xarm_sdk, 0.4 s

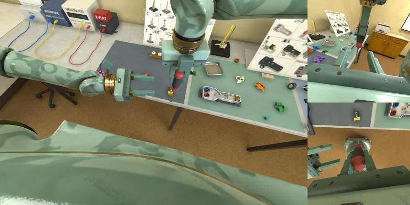R 379 3 1051, -3 -2 -100, 25 -97 1, 29. L 357 87 1009, 27 -96 -7, -96 -27 -2, 50. Base. Camera 124 16 1361, 43 11 -90, 25 -97 0
right.set_servo_cartesian([379.1, 2.6, 1050.6, 179.4, 2.1, 14.7])
right.set_gripper_position(220)
left.set_servo_cartesian([357.0, 87.4, 1009.2, -167.6, -85.6, -86.8])
left.set_gripper_position(384)
base.move(0.0, 0.0, 0.0)

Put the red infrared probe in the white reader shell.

right.set_servo_cartesian([378.9, 2.6, 1051.0, 179.4, 2.1, 14.6])
right.set_gripper_position(0)
left.set_servo_cartesian([357.0, 87.5, 1009.2, -167.1, -85.6, -87.2])
base.move(15.5, -21.9, 0.0)
